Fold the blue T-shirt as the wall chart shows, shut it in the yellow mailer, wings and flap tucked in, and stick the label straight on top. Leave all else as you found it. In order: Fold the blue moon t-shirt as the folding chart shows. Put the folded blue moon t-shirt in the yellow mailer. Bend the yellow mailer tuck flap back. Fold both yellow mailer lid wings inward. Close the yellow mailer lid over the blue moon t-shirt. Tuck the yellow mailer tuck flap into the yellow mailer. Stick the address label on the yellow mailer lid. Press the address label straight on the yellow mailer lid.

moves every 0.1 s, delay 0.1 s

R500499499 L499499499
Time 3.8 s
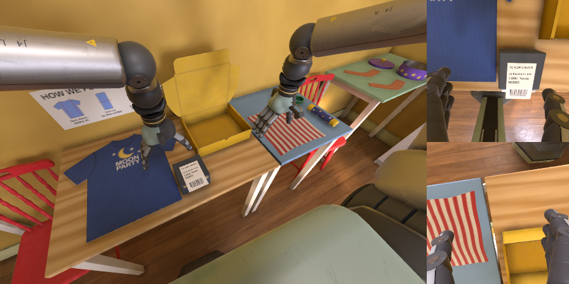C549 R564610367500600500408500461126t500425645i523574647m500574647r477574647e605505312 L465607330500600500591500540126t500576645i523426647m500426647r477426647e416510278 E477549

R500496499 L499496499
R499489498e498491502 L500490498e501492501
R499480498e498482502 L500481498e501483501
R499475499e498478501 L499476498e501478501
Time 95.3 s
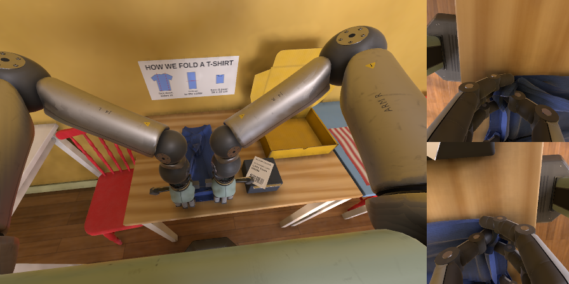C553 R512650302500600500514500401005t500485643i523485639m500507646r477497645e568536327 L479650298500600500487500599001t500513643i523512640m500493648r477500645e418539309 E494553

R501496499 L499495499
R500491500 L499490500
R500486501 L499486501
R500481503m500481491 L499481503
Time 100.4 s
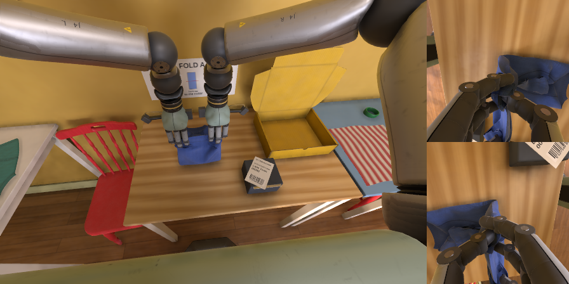C553 R507614341501599490514490401004t500488643i523485639m500510647r477497645e571515320 L474614337502599490487510599001t500511642i523512640m500492648r477500645e419513301 E494553

L500499499500499500500e516479493
L499499499e515482494
Re494491497 L499499499e509490496
Re489483492 Le503498500
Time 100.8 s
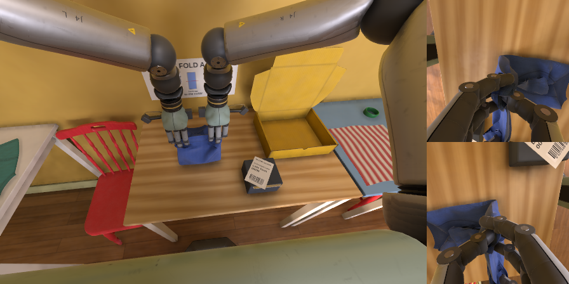C553 R507614341501599490514490401004t500488643i523485639m500510647r477497645e570514319 L474614337501599490487510599001t500511642i523512640m500492648r477500645e425503298 E494553

R499498498e487481491
R499499498e488483491
R500500501e490491495 L499500501
R500500505 L499500505
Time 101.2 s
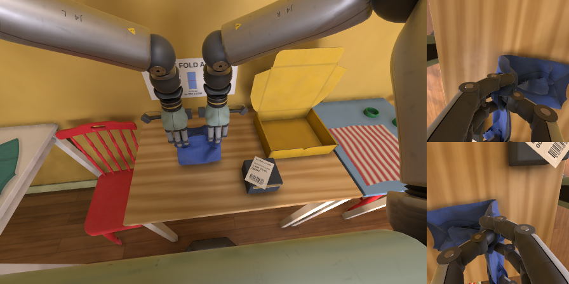C553 R507614341501599490514490401004t500488643i523485639m500510647r477497645e566505315 L474614337502599490487510599001t500511642i523512640m500492648r477500645e426502297 E494553

R499501509499500500500 L498502509499500500500
R498503513498500499500 L497503512498500500500
R496505517498500499500 L496504517498500500500
R495506520498500500500 L495506520498500500500
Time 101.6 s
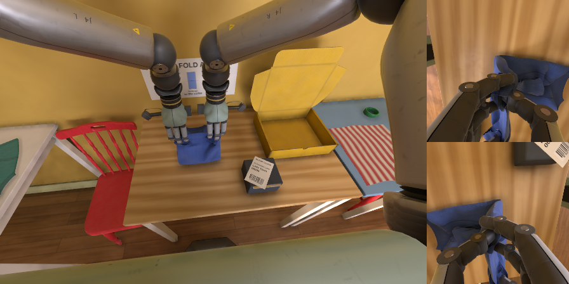C553 R505615347502599488514487402004t500488643i523485639m500510647r477497645e560507316 L473615343502599488487513598001t500511642i523512640m500492648r477500645e428505300 E494553

R496508522 L495508522
R496510524499500500500 L496509523499500500500
R497511523 L496511523
R497512523 L497512523500500500500
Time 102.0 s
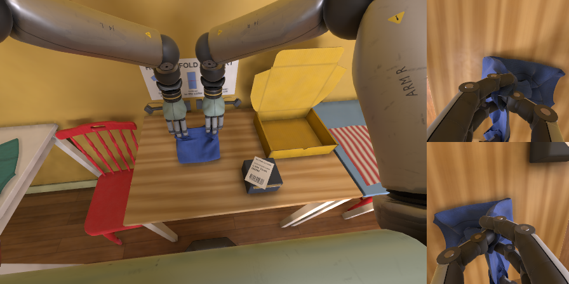C553 R503620358502599485514485402004t500488643i523485639m500510647r477497645e553513319 L470620353502599485487515598001t500511642i523512640m500492648r477500645e434511304 E494553

R497514522 L497513522
R498516521 L497515521e519518510
R498517520 L497518520e521516508
R498518519 L498518519e519519508
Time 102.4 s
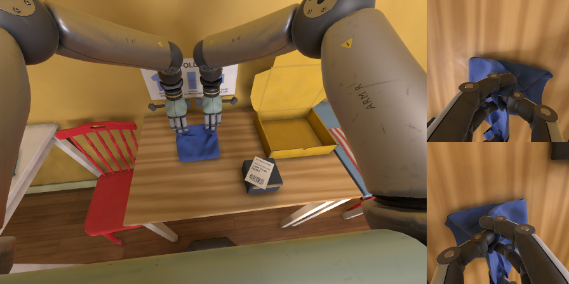C553 R502626366502599485514485402004t500488643i523485639m500510647r477497645e547520320 L469626362502599485487515598001t500511642i523512640m500492648r477500645e439516307 E494553

R499519518 L498519518e514527510
R500499499500500500500 L500499499500500500500e502503501
hold
hold
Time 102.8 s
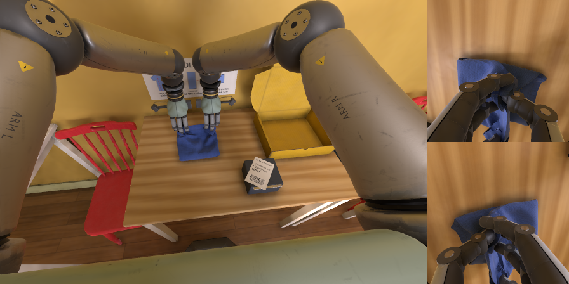C553 R501629369502599485514485402004t500488643i523485639m500510648r477497645e543524321 L469629365502599485487515598001t500511642i523512640m500492648r477500645e443519308 E494553

hold
hold
hold
hold
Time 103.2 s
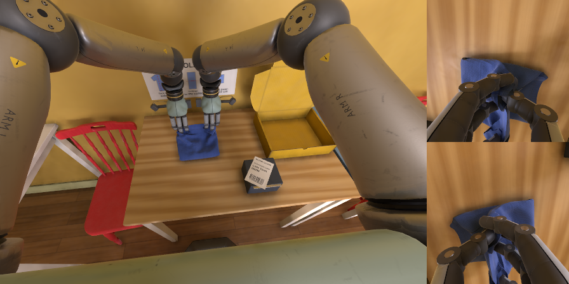C553 R501629370502599485514485402004t500488643i523485639m500510648r477497645e543525321 L469629365502599485487515598001t500511642i523512640m500492648r477500645e443520309 E494553

hold
R501500499501500501500 L500500499501500499500
R501502501501500502500 L500502501501500498500
R501505503501501503500e507512505 L499506503502500497500e492513504
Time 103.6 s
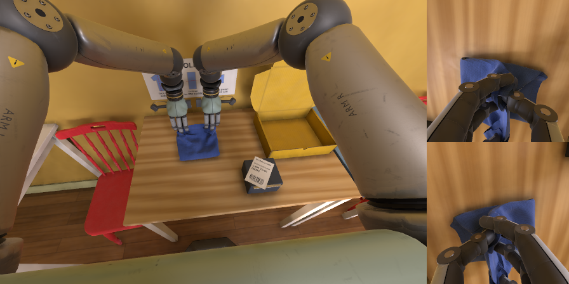C553 R501630370501599485514486402004t500488643i523485639m500510648r477497645e544525322 L469630366503599486487515598001t500511642i523512640m500492648r477500645e442520309 E494553

R500508505502501504500e510515506 L499508505503500496500e487515504
R501511506502501505500e511516506 L498510505503499496500e487516504
R501511507502501505500e509518506 L498510506503499496500e489517504
R500511507502500504500e506520505 L499510507503500496500e491520505
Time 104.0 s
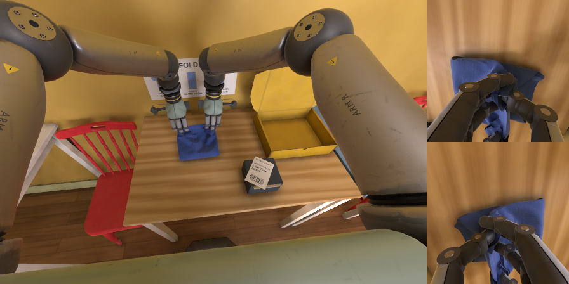C553 R501634373494599487514488402004t500488643i523485639m500510647r477497645e548529323 L468634368508599489487512598001t500511642i523512640m500492648r477500645e437524310 E494553

R500511507502500503500e502520504 L499511507502500497500e495521505
R500511507501500503500e499521503 L498512507502500498500e498522505
R501512507501500502500e497521502 L499512507502500498500e500522505
R501511506501501501500 L499511506e501517503
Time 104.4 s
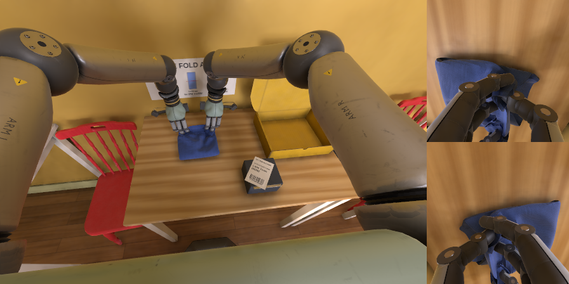C553 R501639376490599489515491402004t500488643i523485639m500510647r477497645e551537325 L467639372513599492488509599001t500511642i523512640m500492648r477500645e433532311 E494553

R500509505501501501500 L499509505501500499500e504516503
R500507503 L499507503e504514503
R500504501 L499504502e503511503
R501502500 L500502500
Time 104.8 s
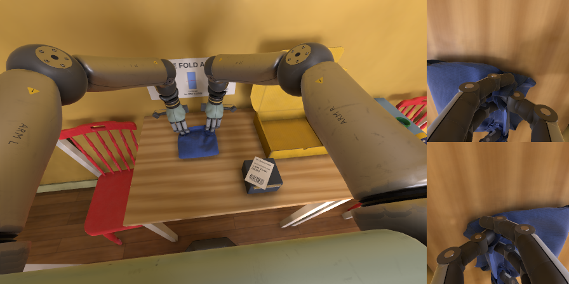C553 R500644379489599490514492401004t500488643i523485639m500510647r477497645e549542326 L467644375514599493488508599001t500511642i523512640m500492648r477500645e433539312 E494553

R501500499
hold
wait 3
R502499499
hold
